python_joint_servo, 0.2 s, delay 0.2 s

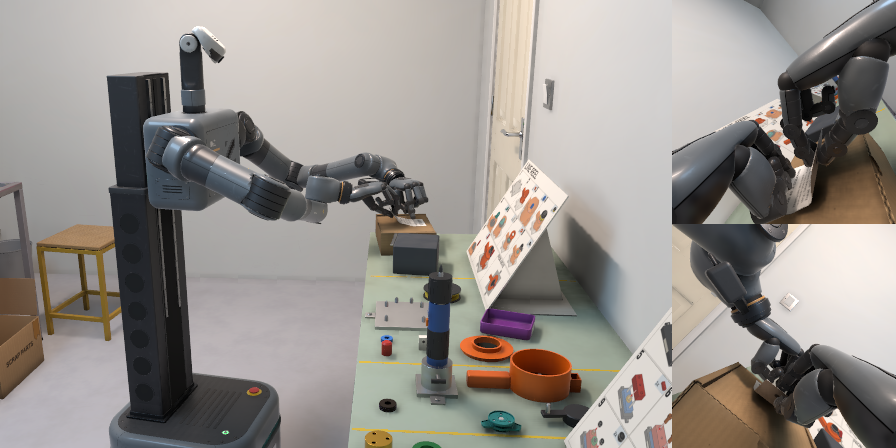R joints 69 31 -90 104 -15 -70 102, 581 129 99, 64 18 -74, 70 26 67, 0, tips 16 40 123, 24 53 124, 6 53 123, -14 42 56. L joints 21 46 -17 108 75 -39 -22, 643 147 89, 39 -42 -82, -56 60 -57, 0, tips 24 -42 82, 23 -46 124, 6 -43 75, -13 -40 67. Torso joints 539. Base. Camera 867 -1695 582, -23 93 -27, 97 24 0
right.servo_j([1.198, 0.546, -1.571, 1.823, -0.270, -1.224, 1.782])
right.gripper.move(0.000)
right.move_thumb(0.016, 0.040, 0.123)
right.move_index(0.024, 0.053, 0.124)
right.move_middle(0.006, 0.053, 0.123)
right.move_ring(-0.014, 0.042, 0.056)
left.servo_j([0.361, 0.805, -0.304, 1.891, 1.311, -0.677, -0.384])
left.gripper.move(0.000)
left.move_thumb(0.024, -0.042, 0.082)
left.move_index(0.023, -0.046, 0.124)
left.move_middle(0.006, -0.043, 0.075)
left.move_ring(-0.013, -0.040, 0.067)
torso.move(0.539)
base.move(0.000, 0.000, 0.000)

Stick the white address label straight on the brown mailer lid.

right.move_thumb(0.016, 0.046, 0.121)
right.move_index(0.024, 0.049, 0.123)
right.move_middle(0.006, 0.050, 0.122)
right.move_ring(-0.013, 0.042, 0.057)
left.servo_j([0.355, 0.798, -0.311, 1.879, 1.316, -0.667, -0.404])
left.move_thumb(0.024, -0.044, 0.081)
left.move_index(0.023, -0.048, 0.124)
left.move_middle(0.006, -0.044, 0.075)
